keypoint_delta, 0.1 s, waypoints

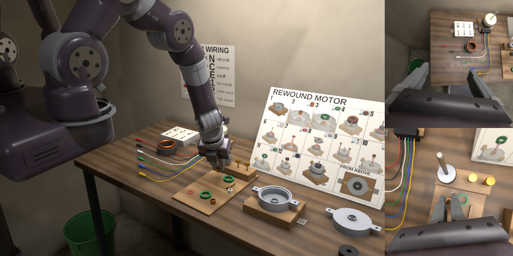R 62 515 932, 14 90 41, 94 0 -34, 15. L -375 278 1151, 39 87 31, 64 -1 -77, 94. Base. Camera 571, -2 37 93, 100 5 0

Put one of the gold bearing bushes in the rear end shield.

R537480452528500492499500496 L499499499501501499502501500 B500500500
